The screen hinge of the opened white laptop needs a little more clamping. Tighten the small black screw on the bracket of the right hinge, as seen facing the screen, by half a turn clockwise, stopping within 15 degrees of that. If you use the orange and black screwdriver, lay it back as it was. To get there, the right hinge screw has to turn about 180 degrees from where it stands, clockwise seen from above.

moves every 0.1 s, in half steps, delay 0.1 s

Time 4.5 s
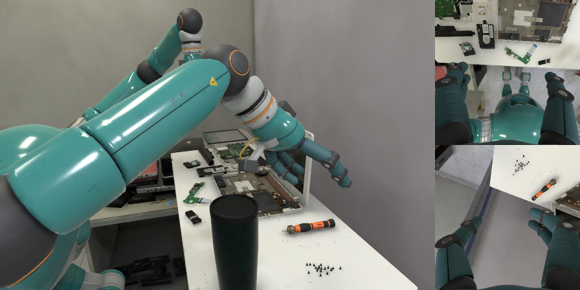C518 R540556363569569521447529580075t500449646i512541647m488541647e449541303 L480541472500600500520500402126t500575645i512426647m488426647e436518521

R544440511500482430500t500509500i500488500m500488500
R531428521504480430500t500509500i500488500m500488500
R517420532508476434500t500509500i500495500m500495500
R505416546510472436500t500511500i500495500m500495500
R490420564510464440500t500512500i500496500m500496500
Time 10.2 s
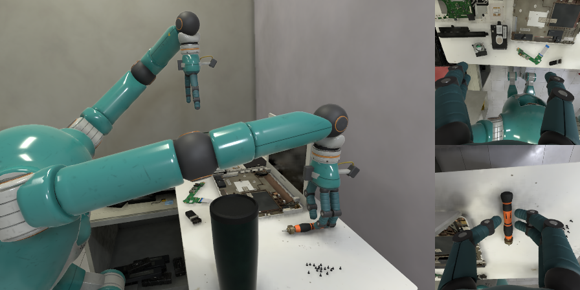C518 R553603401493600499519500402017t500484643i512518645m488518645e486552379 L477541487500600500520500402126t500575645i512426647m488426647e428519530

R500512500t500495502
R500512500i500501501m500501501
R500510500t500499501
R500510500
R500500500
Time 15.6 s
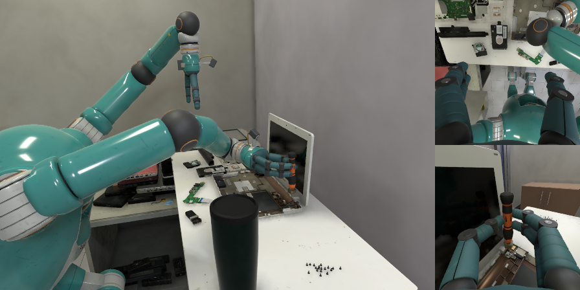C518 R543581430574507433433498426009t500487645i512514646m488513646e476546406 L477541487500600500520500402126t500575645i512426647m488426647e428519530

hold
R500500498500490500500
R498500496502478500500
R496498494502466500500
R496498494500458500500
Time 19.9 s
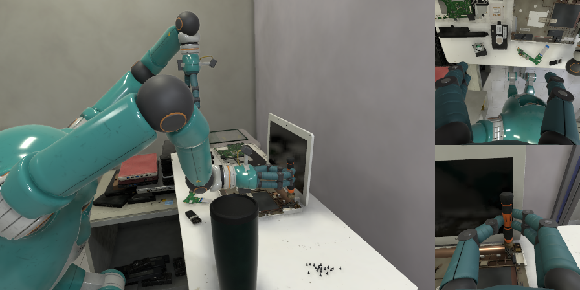C518 R541584428598507516516499401009t500487645i512513646m488513646e477525369 L477541487500600500520500402126t500575645i512426647m488426647e428519530

hold
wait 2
R500502500
R500504500
R500506500
R500508500
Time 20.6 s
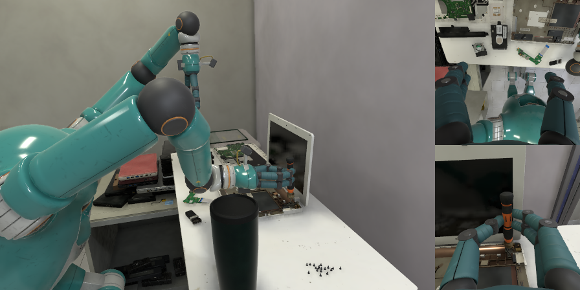C518 R540585428598507516516499401009t500487645i512513646m488513646e477526368 L477541487500600500520500402126t500575645i512426647m488426647e428519530

R500508500
R500508500
R500510502500504500500
R500508502500512502500
R500508504498522502500
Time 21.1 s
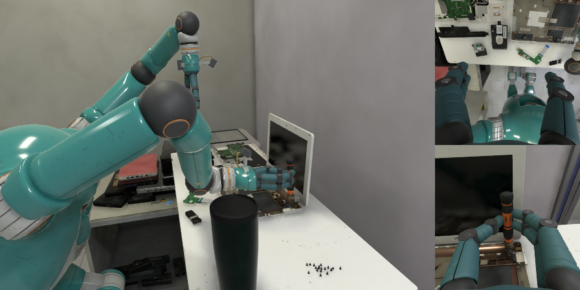C518 R540586428599506513514499401009t500487645i512513646m488513646e478527371 L477541487500600500520500402126t500575645i512426647m488426647e428519530

R500510506498530502500
R500510506500536502500
R500510506500538502500
R500508506500538502500
R502510506500536502500
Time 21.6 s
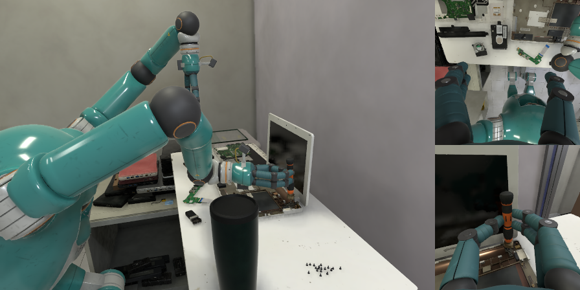C518 R541586429598506484484499401009t500487645i512513646m488513646e479532385 L477541487500600500520500402126t500575645i512426647m488426647e428519530

R502510506500536502500
R502510506500538502500
R502508506500538502500
R502510506500536502500
R504510506502532502500
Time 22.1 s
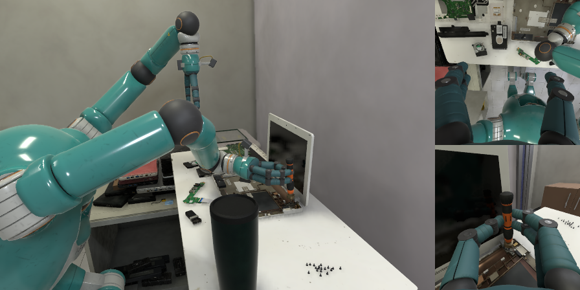C518 R541586430587506451451499413009t500487645i512513646m488513646e478541399 L477541487500600500520500402126t500575645i512426647m488426647e428519530

R502508504502526504500
R502508502500516504500
hold
hold
hold
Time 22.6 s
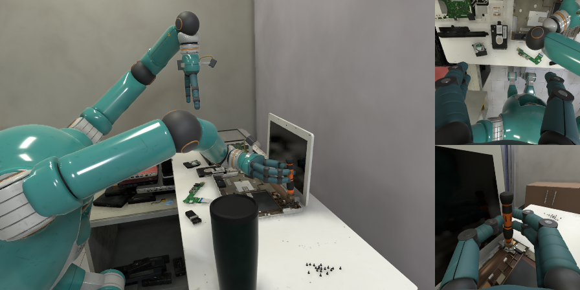C518 R541586430578507438438499422009t500487645i512513646m488513646e476545404 L477541487500600500520500402126t500575645i512426647m488426647e428519530

R500500500
R500492500
R500490498500490500500
R498492494500476500500
R496496492500462500500
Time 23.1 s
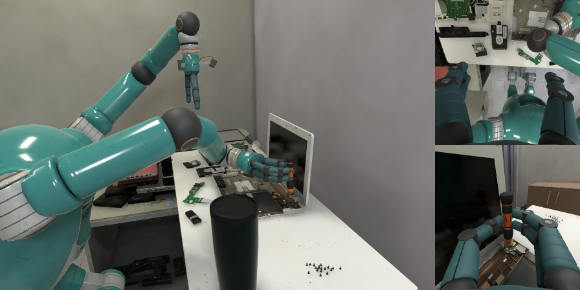C518 R541584430583507445445498417009t500487645i512513646m488513646e477541400 L477541487500600500520500402126t500575645i512426647m488426647e428519530

R498498490500450500500
R498500490500446500500
R496500490500446500500
R498502490500446500500
R498502490500448502500e507488398
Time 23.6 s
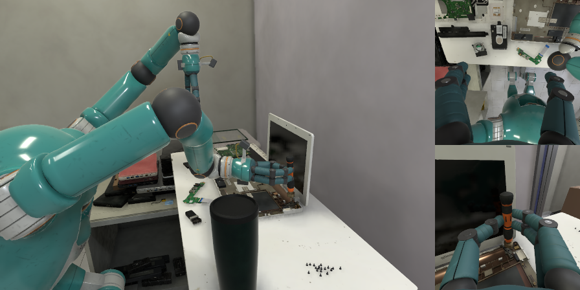C518 R541584428599507491491498400009t500487645i512513646m488513646e479530378 L477541487500600500520500402126t500575645i512426647m488426647e428519530

R498500494500458500500e506500408
R500500496500470500500e491482460
R500500498500484500500e484470496
hold
hold
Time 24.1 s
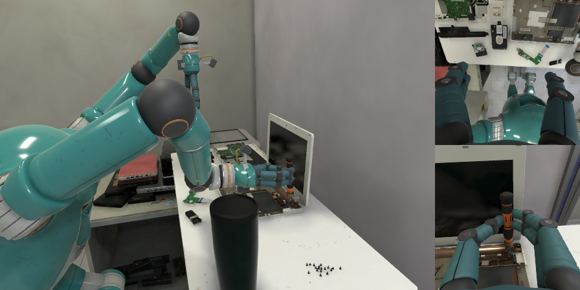C518 R540584428599507515515498401009t500487645i512513646m488513646e477526367 L477541487500600500520500402126t500575645i512426647m488426647e428519530

hold
R502502500
R502506500e500498508
R502512500e500498516
R500512502e500500518
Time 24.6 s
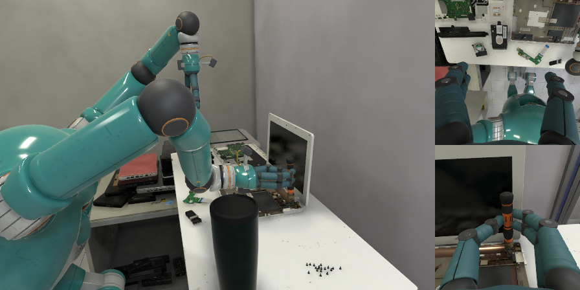C518 R541586428599507515515499401009t500487645i512513646m488513646e477526369 L477541487500600500520500402126t500575645i512426647m488426647e428518530

R500510502500508500500e504508518
R500510502500520502500e507516528
R500508506500532502500
R500508508500540502500
R500510508500544502500
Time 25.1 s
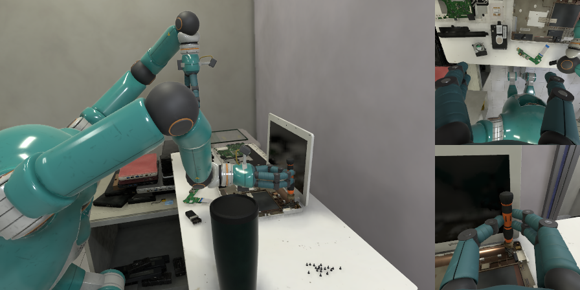C518 R541586429600507494494499400009t500487645i512513646m488513646e478529379 L477541487500600500520500402126t500575645i512426647m488426647e428518530

R502510508500546502500
R502510508500546502500
R502510508500546502500
R502510508500546502500
R504510506500544502500
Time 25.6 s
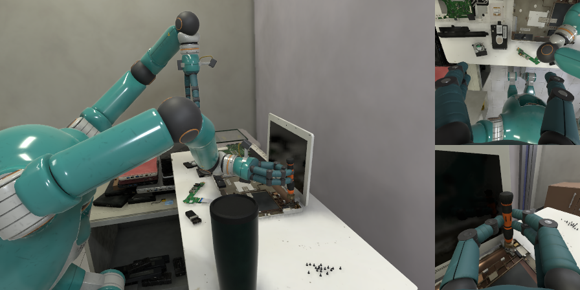C518 R541586430588506453453499412009t500487645i512513646m488513646e478539397 L477541487500600500520500402126t500575645i512426647m488426647e428518530

R502512504500536502500
R502510504500526502500
R502500502500514504500
R500492500
R498490498500490500500
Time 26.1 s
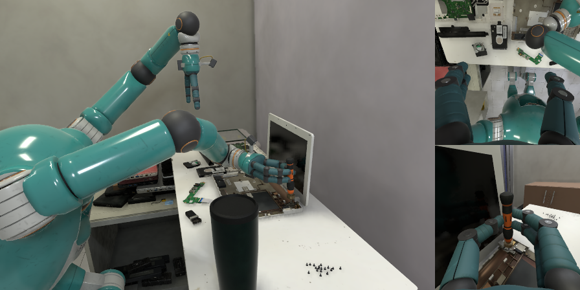C518 R541585430577508436436498423009t500487645i512513646m488513646e476545405 L477541487500600500520500402126t500575645i512426647m488426647e428518530

R498494496500480498500
R498498494500468498500
R498500494500460500500
R498500492500456500500
R498498492500456500500
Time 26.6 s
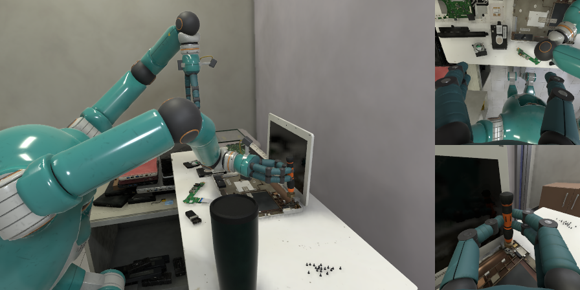C518 R541584429593507463463499407009t500487645i512513646m488513646e478535392 L477541487500600500520500402126t500575645i512426647m488426647e428518530

R498498492500456500500
R500500492500456500500t500524488i500480490e504474426
R500500492500456502500e510494412
R500500492500458500500e513508400
R500500494500466500500e502498430
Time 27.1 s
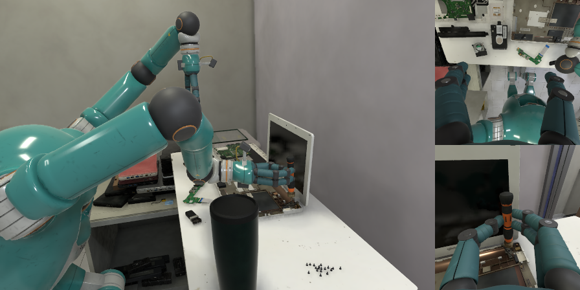C518 R541584428600507504504499400009t500487645i512513646m488513646e480531370 L477541487500600500520500402126t500575645i512426647m488426647e428519530

R500500496500474500500e480462485
R500496500500486498500e478456515
hold
hold
R502500498
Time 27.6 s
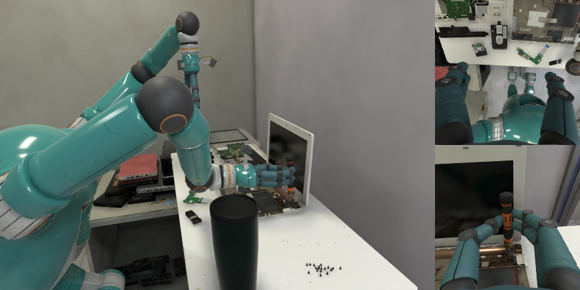C518 R541584428599507516516499401009t500487645i512513646m488513646e477525369 L478541486500600500520500402126t500575645i512426647m488426647e428519530

R500500500
R496504498
R494510498e500498506
R496512498e498496514
R500512500e500500516
R500510502500510500500e506512516
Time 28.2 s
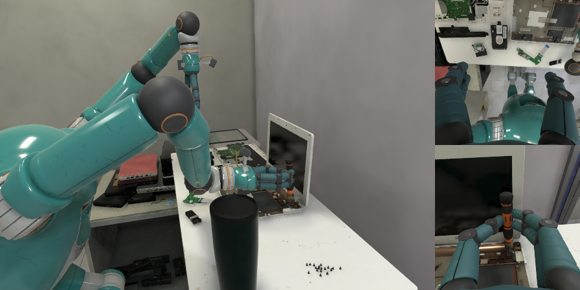C518 R540586428599506515515499401009t500487645i512513646m488513646e477525371 L477541487500600500520500402126t500575645i512426647m488426647e428519530

R500510504500520502500e514526516
R502510506498530502500e519542525
R502510506500540502500e517544544
R500510508500544502500e508538564
R500510508500544502500e498528576
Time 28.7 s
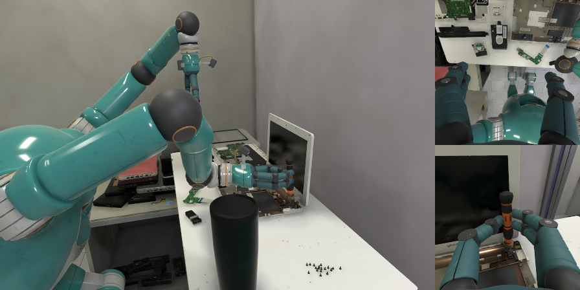C518 R540586428599506490490499401009t500487645i512513646m488513646e480533381 L477541487500600500520500402126t500575645i512426647m488426647e428519530

R502510508500544502500e494528574
R504510508500546502500
R504510508500546504500
R504512508500544504500
R502512506500534502500
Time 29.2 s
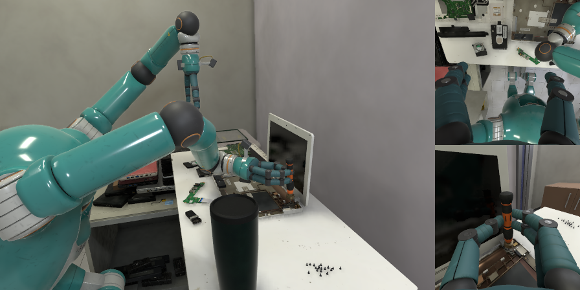C518 R541586430586506450450499413009t500487645i512513646m488513646e478542399 L477541487500600500520500402126t500575645i512426647m488426647e428519530

R502510504500524502500
R502502502500514502500
R500492500500504502500
R500492496500490502500
R500492494500476500500
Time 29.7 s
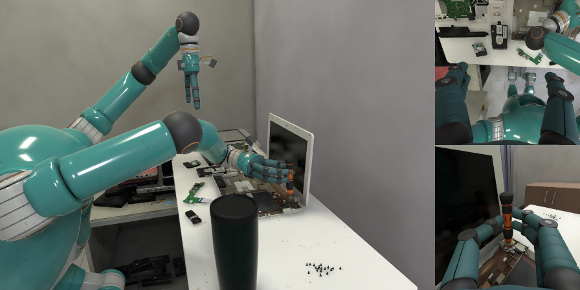C518 R541585430578507438438498421009t500487645i512513646m488513646e477544402 L478541487500600500520500402126t500575645i512426647m488426647e428519530

R498496492500460500500
R498498492500450500500
R498500490500446500500e510458416
R498500490500446502500e508466410
R498498490500446502500
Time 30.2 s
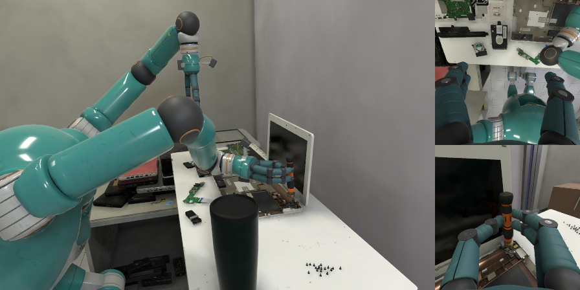C518 R541584429597507476476499403009t500487645i512513646m488513646e480533382 L477541487500600500520500402126t500575645i512426647m488426647e428519530

R500500490500448500500e502482404
R500500492500458500500e498488422
R500502496500470500500e485468468
R500498498500484500500e482466498
R500498500500494500500
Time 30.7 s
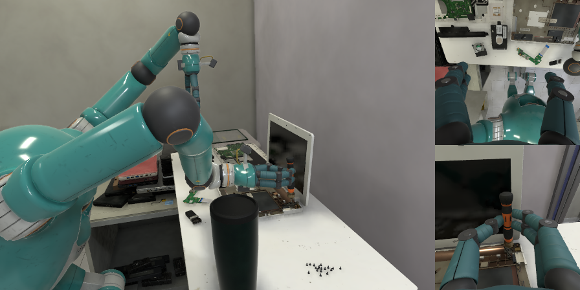C518 R541584428599507514514499401009t500487645i512513646m488513646e477526367 L477541487500600500520500402126t500575645i512426647m488426647e428519530

hold
hold
R498502500
R496506500e500498510
R498512500e500498516
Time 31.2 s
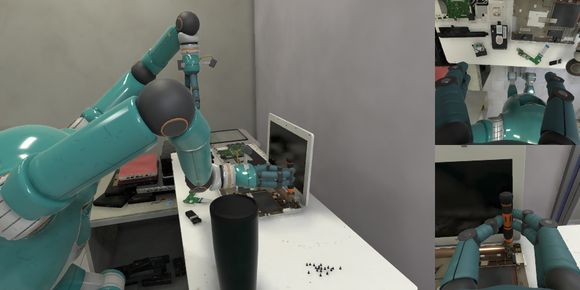C518 R540585428599507516516499401009t500487645i512513646m488513646e477526368 L477541487500600500520500402126t500575645i512426647m488426647e428519530

R500512500500502500500e500502518
R500510502500510500500e506512518
R500508504500518502500
R500508504500528502500
R500508506500538502500
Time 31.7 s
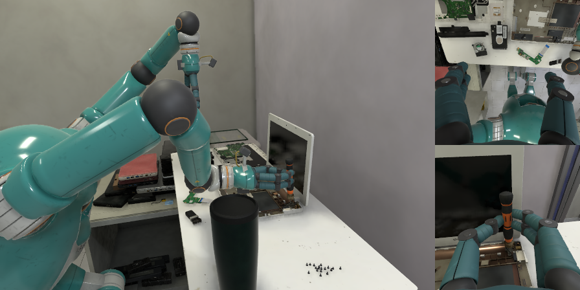C518 R540586428600507506506499400009t500487645i512513646m488513646e478528375 L477541487500600500520500402126t500575645i512426647m488426647e428519530

R500510508500542502500
R502510508498542502500
R502510508498542502500
R502510508500542502500
R502510508500542502500
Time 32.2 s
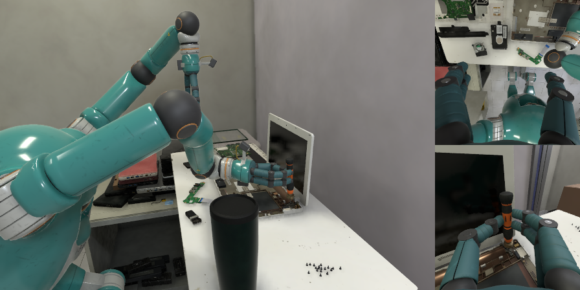C518 R541586429595506468468499405009t500487645i512513646m488513646e478536392 L477541487500600500520500402126t500575645i512426647m488426647e428519530

R504510506500540502500
R502510504500534502500
R502510502500524502500
R500500502500512502500
R500492500
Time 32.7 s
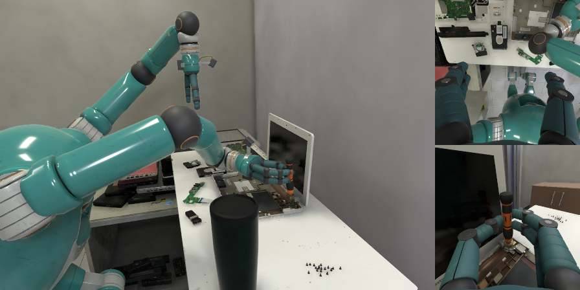C518 R541586430581506442442499419009t500487645i512513646m488513646e477543402 L477541487500600500520500402126t500575645i512426647m488426647e428519530

R502490500
R502492500
hold
hold
hold
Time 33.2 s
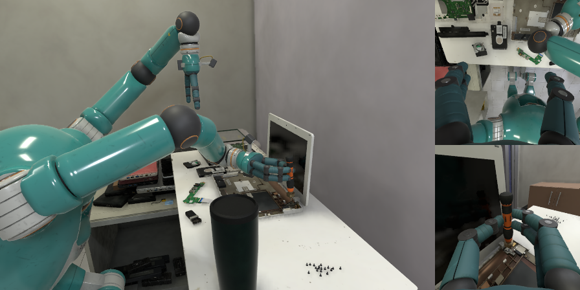C518 R541584430581507442442498419009t500487645i512513646m488513646e476542402 L477541487500600500520500402126t500575645i512426647m488426647e428519530

R498494496504498506500
R494490492510494512500
R492484486514488518500
R490480482515484524500
R493480478515484528500
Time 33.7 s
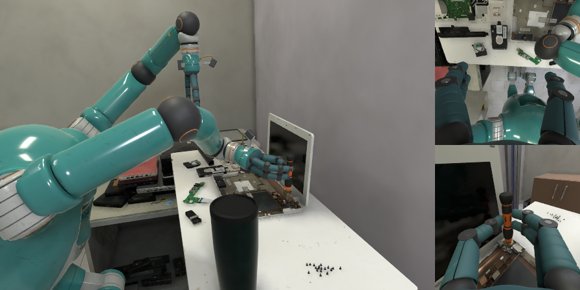C518 R540581427583523450448499414009t500487645i512513646m488513646e477534392 L477541487500600500520500402126t500575645i512426647m488426647e428519530

R495482476515484528500
R497486476515484528500
R499488474513484530500
R503490474513484530500
R503494472511484530500e504504420
